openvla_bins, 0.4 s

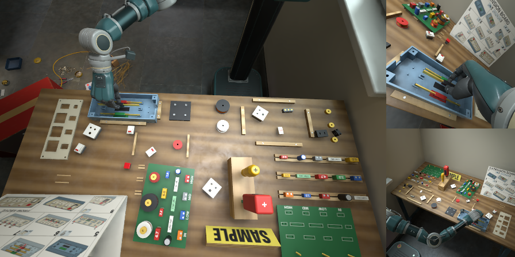R -290 -96 680, -2 36 93, -8 93 -36, 0, tips 15 37 124, 17 58 125, 7 45 63, -11 42 56, -22 42 51. Base. Camera 667, 1 -33 -95

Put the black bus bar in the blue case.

126 129 134 128 127 130 0 128 128 128 128 128 128 128 128 128 128 128 128 128 128 128 128 128 128
